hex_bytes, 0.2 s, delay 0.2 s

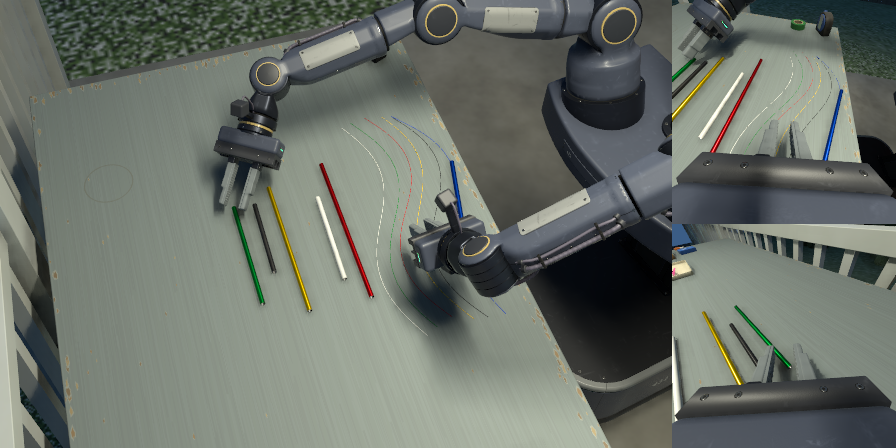R -195 1162 918, -28 50 -82, -95 0 32, 26. L 126 1132 832, -33 59 73, 91 0 42, 16. Camera 1196, -1 80 60, 100 2 0

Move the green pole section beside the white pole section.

7947FC839800800800C37800800800800800800D9B
